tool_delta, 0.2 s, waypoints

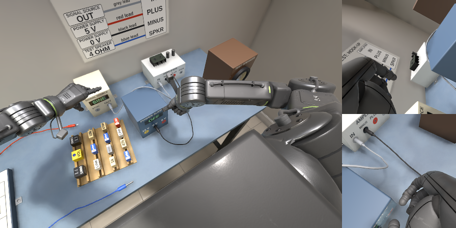R -13 515 349, -69 72 -3, 56 56 61, 13, tips 14 21 90, 15 58 91, 5 37 63, -9 34 56, -18 33 50. L -287 462 359, 4 83 55, -66 44 -61, 61, tips 13 11 103, 13 -89 104, 5 -37 62, -8 -34 56, -18 -33 50. Base. Head -32 57. Camera 1467, 0 84 54, 100 0 0

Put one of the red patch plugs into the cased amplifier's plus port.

R559504491492497489501t500500500m500500500r500500499l500500500 L499503499500500500499t500499500i500501500m500500500r500500500l500500499 B500500500
